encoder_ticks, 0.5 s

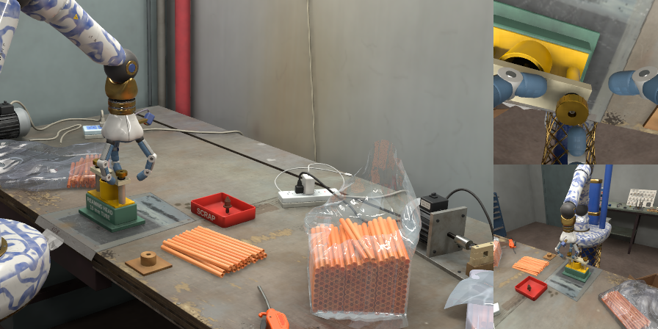R joints -36 29 -21 104 13 50 112, 486 150 120, -1 0 -100, -23 -97 0, 58, tips 0 -35 138, 33 19 139, -32 20 140. Torso joints 479. Base. Camera -388 -1312 718, 61 72 -32, 77 -64 2
1641,2381,1809,3234,2201,2612,3317,58,0,-35,138,33,19,139,-32,20,140,479,0,0,2048

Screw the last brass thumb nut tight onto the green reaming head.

1641,2383,1809,3232,2201,2613,3317,81,0,-51,146,41,24,146,-41,24,146,479,0,0,2048
